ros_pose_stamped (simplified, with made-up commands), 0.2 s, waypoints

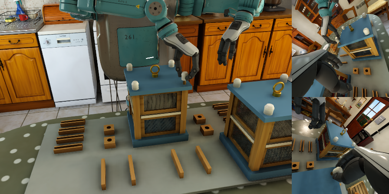R 542 95 279, -1 0 -100, 71 70 -1, 15, tips 15 30 125, 21 60 126, 4 60 126. L 447 288 285, 0 0 -100, -63 77 0, 59, tips 15 -10 124, 21 -84 125, 4 -84 125. Base. Camera 1233 -149 591, -87 14 -48, 17 98 -3
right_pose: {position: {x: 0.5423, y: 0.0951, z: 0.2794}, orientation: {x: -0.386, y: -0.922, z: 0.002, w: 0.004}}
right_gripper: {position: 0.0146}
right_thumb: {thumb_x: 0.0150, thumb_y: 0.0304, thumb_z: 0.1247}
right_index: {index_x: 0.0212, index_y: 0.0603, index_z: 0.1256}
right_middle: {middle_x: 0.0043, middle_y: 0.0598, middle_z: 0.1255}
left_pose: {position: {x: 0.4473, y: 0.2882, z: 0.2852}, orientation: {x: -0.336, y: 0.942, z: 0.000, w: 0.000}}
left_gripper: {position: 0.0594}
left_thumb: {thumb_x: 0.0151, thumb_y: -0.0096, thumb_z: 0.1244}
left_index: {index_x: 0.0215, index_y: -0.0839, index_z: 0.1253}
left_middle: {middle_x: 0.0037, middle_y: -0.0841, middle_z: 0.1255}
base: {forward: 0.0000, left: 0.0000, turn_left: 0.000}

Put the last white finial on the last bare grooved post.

right_pose: {position: {x: 0.5419, y: 0.0954, z: 0.2784}, orientation: {x: -0.386, y: -0.922, z: 0.004, w: 0.005}}
right_gripper: {position: 0.0003}
right_thumb: {thumb_x: 0.0160, thumb_y: 0.0409, thumb_z: 0.1222}
right_index: {index_x: 0.0207, index_y: 0.0541, index_z: 0.1236}
right_middle: {middle_x: 0.0045, middle_y: 0.0566, middle_z: 0.1242}
left_pose: {position: {x: 0.4472, y: 0.2884, z: 0.2852}, orientation: {x: -0.336, y: 0.942, z: 0.000, w: 0.000}}
left_gripper: {position: 0.0598}
left_thumb: {thumb_x: 0.0155, thumb_y: -0.0092, thumb_z: 0.1245}
left_index: {index_x: 0.0214, index_y: -0.0835, index_z: 0.1253}
left_middle: {middle_x: 0.0038, middle_y: -0.0837, middle_z: 0.1255}
